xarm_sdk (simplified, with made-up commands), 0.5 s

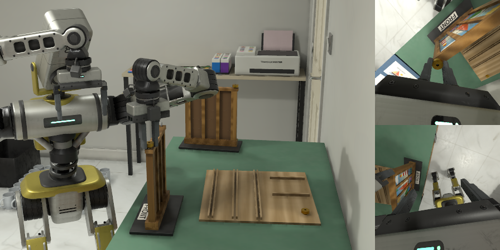R 340 31 375, 0 0 -100, 0 -100 0, 110. L 388 204 281, 0 0 -100, -19 98 0, 25. Base. Camera 1708 -159 762, -90 33 -30, 34 94 -1
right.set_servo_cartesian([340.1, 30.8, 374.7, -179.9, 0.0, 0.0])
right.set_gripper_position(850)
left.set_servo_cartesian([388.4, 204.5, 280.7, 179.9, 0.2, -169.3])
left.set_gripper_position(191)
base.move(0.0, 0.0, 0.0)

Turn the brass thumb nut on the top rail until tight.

right.set_servo_cartesian([340.0, 30.5, 374.6, -179.9, 0.0, 0.0])
left.set_servo_cartesian([388.3, 203.8, 281.6, 179.5, 0.1, -218.9])
left.set_gripper_position(1)
